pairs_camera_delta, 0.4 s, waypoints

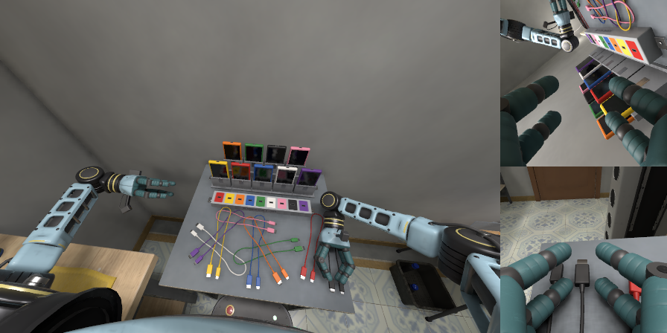R 249 327 499, -18 91 -36, -98 -14 13, 20, tips 19 -18 131, 19 18 131, -19 18 131, -19 -18 131. L -275 76 556, 98 15 14, -16 7 99, 42, tips 19 29 131, 19 -29 131, -19 -29 131, -19 29 131. Base. Camera 620, 0 -67 -75

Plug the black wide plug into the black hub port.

R: position x=+1 y=+11 z=-6 rotation rx=+0.1 ry=+0.0 rz=+0.0 grip=+1 thumb thumb_x=+0 thumb_y=+0 thumb_z=+0 index index_x=+0 index_y=+0 index_z=+0 middle middle_x=+0 middle_y=+0 middle_z=+0 ring ring_x=+0 ring_y=+0 ring_z=+0 | L: position x=+0 y=+0 z=+0 grip=+1 thumb thumb_x=+0 thumb_y=+0 thumb_z=+0 index index_x=+0 index_y=+0 index_z=+0 middle middle_x=+0 middle_y=+0 middle_z=+0 ring ring_x=+0 ring_y=+0 ring_z=+0 | base forward=+0 left=+0 turn_left=+0.0
